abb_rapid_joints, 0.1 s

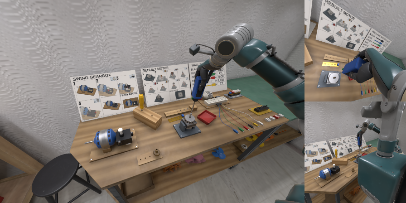R joints 105 65 -73 101 75 -93 45, 547 -313 1131, -1 2 -100, 97 -23 -1, 36, tips 14 22 124, 21 72 126, 4 73 126, -13 65 122, -27 67 109. Torso joints 624. Base. Head -9 36. Camera 140 -19 1361, 80 -12 -59, -16 -99 0
MoveAbsJ [105.4,65.3,-73.5,100.7,75.1,-93.5,45.5], vmax, fine, tool0;
g_MoveTo 35.7;
Set_thumb [14.4,21.8,124.2];
Set_index [21.0,72.0,125.7];
Set_middle [4.4,73.1,125.7];
Set_ring [-13.3,65.5,121.5];
Set_little [-27.2,67.5,109.0];
Set_torso [624.0];
Set_base [0.0,0.0,0.0];
Set_head [-9.0,36.0];

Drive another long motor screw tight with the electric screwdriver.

MoveAbsJ [104.7,65.7,-73.6,101.5,74.8,-92.9,45.8], vmax, fine, tool0;
g_MoveTo 20.5;
Set_thumb [17.1,59.7,109.3];
Set_index [19.8,47.8,117.7];
Set_middle [4.3,57.9,120.5];
Set_ring [-11.2,61.3,120.4];
Set_little [-27.1,67.3,109.0];
Set_base [0.0,-0.1,0.0];
